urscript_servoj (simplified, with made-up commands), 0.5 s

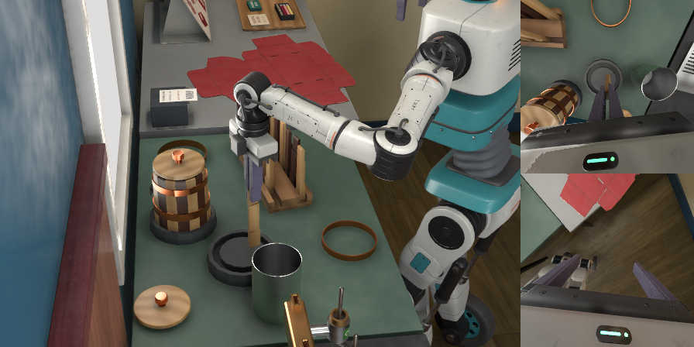R joints -17 130 24 114 -54 77 -145, 381 -318 321, 0 0 -100, 0 -100 0, 128. L joints 112 110 -101 102 85 -101 -119, 262 595 209, 0 -1 -100, -93 37 -1, 7. Torso joints 380. Base. Camera -516 1555 1130, 51 -64 -57, -78 -62 0
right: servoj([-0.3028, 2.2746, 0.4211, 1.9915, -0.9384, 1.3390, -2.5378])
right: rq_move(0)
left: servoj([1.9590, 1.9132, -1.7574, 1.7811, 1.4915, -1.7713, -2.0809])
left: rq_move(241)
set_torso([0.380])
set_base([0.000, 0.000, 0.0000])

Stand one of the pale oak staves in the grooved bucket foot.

right: servoj([-0.3014, 2.2757, 0.4219, 1.9906, -0.9373, 1.3408, -2.5380])
left: servoj([1.9532, 1.9257, -1.7493, 1.6420, 1.4498, -1.7656, -2.5437])
left: rq_move(255)
set_base([0.000, 0.000, 0.0001])
